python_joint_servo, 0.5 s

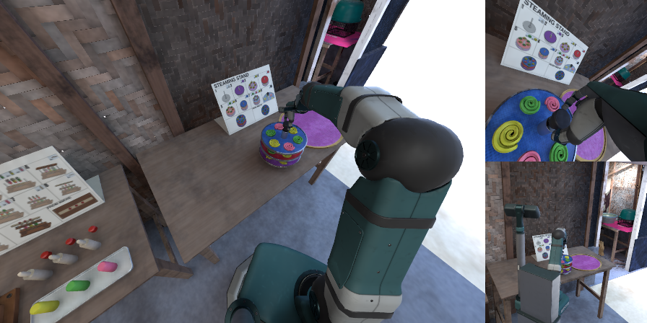R joints -23 24 90 29 0, 630 256 224, 0 0 -100, 92 39 0, 28, tips 13 16 125, 20 73 126, 6 45 70. Torso joints 565. Base. Head 24 53. Camera 8 203 709, 55 25 -80, 41 -91 0
arm.servo_j([-0.399, 0.418, 1.575, 0.502, -0.002])
arm.gripper.move(0.028)
arm.move_thumb(0.013, 0.016, 0.125)
arm.move_index(0.020, 0.073, 0.126)
arm.move_middle(0.006, 0.045, 0.070)
torso.move(0.565)
base.move(0.000, 0.000, 0.000)
head.move(0.422, 0.921)

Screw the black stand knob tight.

arm.servo_j([-0.397, 0.419, 1.574, 0.503, -0.003])
arm.gripper.move(0.000)
arm.move_thumb(0.003, 0.034, 0.125)
arm.move_index(0.030, 0.056, 0.124)
arm.move_middle(0.006, 0.045, 0.069)
